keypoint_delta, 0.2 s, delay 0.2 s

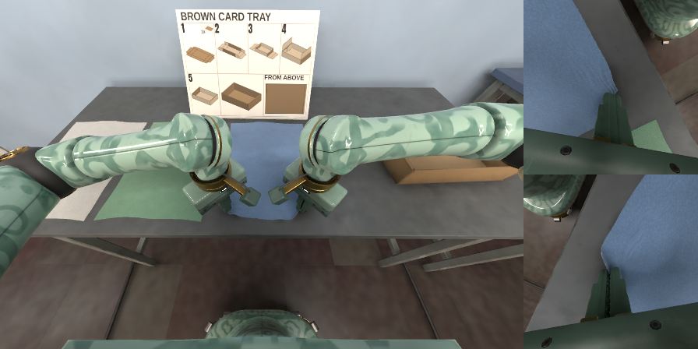R 98 385 180, -1 100 0, -69 -1 73, 2. L -87 385 182, 0 100 0, -73 0 -68, 0. Base. Head 0 54. Camera 398, 0 81 58, 100 0 0

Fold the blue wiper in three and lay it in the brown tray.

R501504501497499502503499496 L499501499487501489509501510 B500500500
